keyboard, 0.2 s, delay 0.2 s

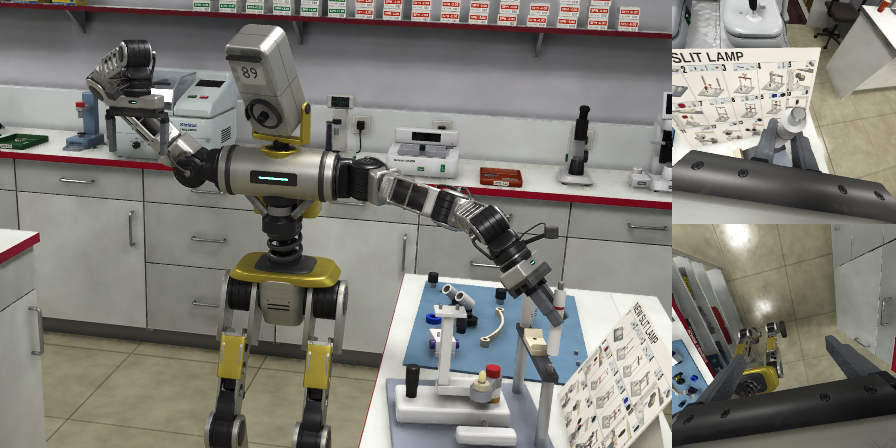R -432 363 1806, 0 100 0, -99 0 16, 110. L 429 561 1379, 61 71 -36, -51 0 -86, 20. Base. Camera 846, 1 28 96, 100 -4 0

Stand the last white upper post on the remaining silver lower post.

L> f2 x20
